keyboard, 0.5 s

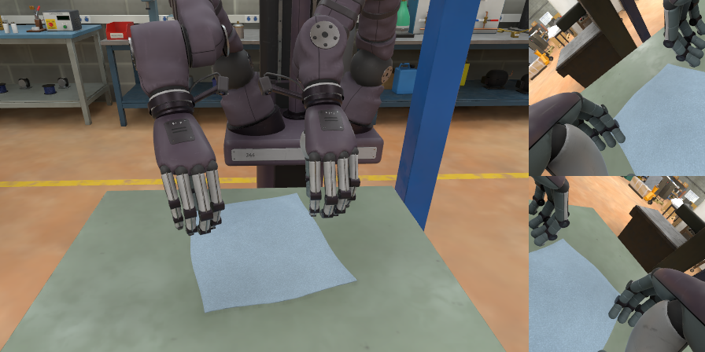R -96 317 480, 0 100 1, 43 1 -90, 43, tips 15 15 139, 21 71 140, 4 74 140, -12 77 136, -27 79 121. L 81 321 525, 0 100 0, -6 0 100, 42, tips 15 -15 139, 21 -71 140, 4 -74 140, -12 -77 136, -28 -79 121. Camera 1290, 0 47 88, 100 0 0

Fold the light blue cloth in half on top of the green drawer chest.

R> d1 f4 z9 L> f2 w1 z10
